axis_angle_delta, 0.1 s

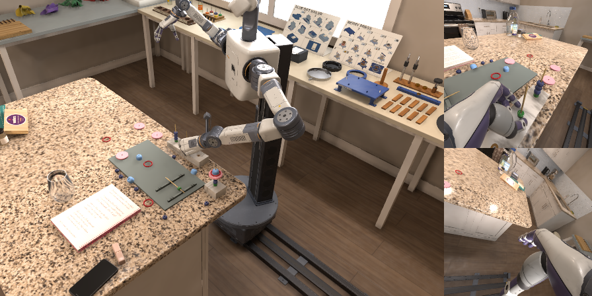R 338 -525 261, 0 0 -100, 100 0 0, 96, tips 15 -12 123, 21 106 124, 4 106 125, -13 107 122, -28 104 102. L 422 231 51, -6 -65 -76, -100 8 1, 13, tips 15 -27 124, 15 -67 125, 7 -42 71, -10 -39 63, -22 -40 57. Base. Camera 717 1505 1072, -27 -74 -62, -95 32 3

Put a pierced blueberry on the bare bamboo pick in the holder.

left position: 0.0 0.0 0.0; gripper: 1.2; thumb: 0.0 -0.1 0.0; index: 0.0 0.0 0.1; middle: -0.1 0.0 0.2; ring: 0.0 -0.1 0.3; little: 0.1 0.1 0.3
base: 0.0 0.0 0.0
